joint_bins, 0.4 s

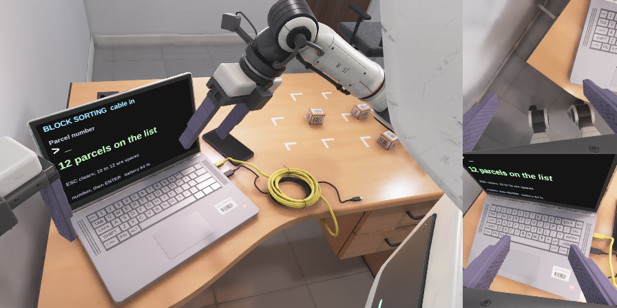R joints 44 61 -23 121 -106 97 -120, 470 -291 948, 40 18 -90, -23 -93 -29, 88. L joints 98 18 -86 80 -83 98 -118, 504 67 957, 0 0 -100, 0 -100 0, 128. Torso joints 301. Camera 220 118 1360, 31 -66 -69, -86 -51 10

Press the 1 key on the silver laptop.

151 74 82 96 81 129 138 58 128 128 128 128 128 128 128 255 128
